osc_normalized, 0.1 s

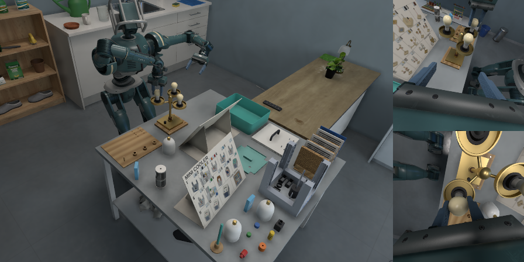R 397 -76 261, -2 -1 -100, 89 46 -2, 40. L 394 263 309, 14 -81 -57, -99 -17 0, 99. Base. Camera 1527 -1063 1193, -48 61 -63, 74 67 8

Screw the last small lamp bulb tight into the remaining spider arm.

[0.000, 0.000, 0.000, 0.000, 0.000, 0.000, -0.01, 0.000, 0.000, 0.000, 0.000, 0.000, 0.000, -0.81, 0.000, 0.000, 0.000]
